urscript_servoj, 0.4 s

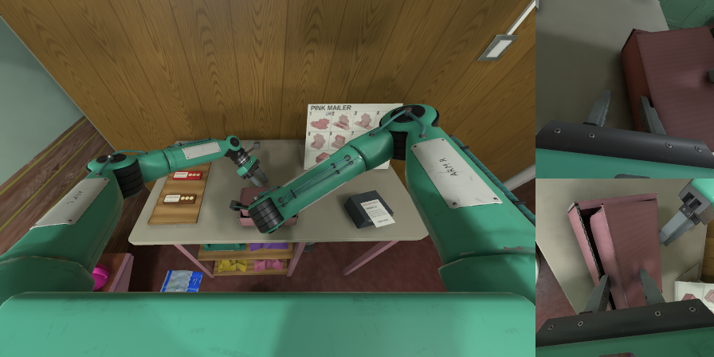R joints 89 12 -117 123 43 -86 33, 463 2 948, 57 -2 -82, 82 -1 57, 45. L joints 72 23 -95 65 131 -68 -76, 614 19 900, -39 -65 -66, -92 29 25, 43. Torso joints 721. Base. Head 0 50. Camera 133 1 1507, 64 0 -77, 0 -100 0
servoj([1.5567, 0.2015, -2.0478, 2.1445, 0.7430, -1.4946, 0.5738]) # right
rq_move(151) # right
servoj([1.2491, 0.3933, -1.6633, 1.1310, 2.2910, -1.1817, -1.3190]) # left
rq_move(154) # left
set_torso([0.721])
set_base([0.000, 0.000, 0.0000])
set_head([0.0006, 0.8713])

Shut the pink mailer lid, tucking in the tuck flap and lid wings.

servoj([1.5617, 0.2591, -1.9662, 2.0667, 1.0535, -1.3463, 0.3718]) # right
rq_move(154) # right
servoj([1.2488, 0.3937, -1.6639, 1.1316, 2.2908, -1.1845, -1.3207]) # left
set_base([0.000, 0.000, 0.0001])
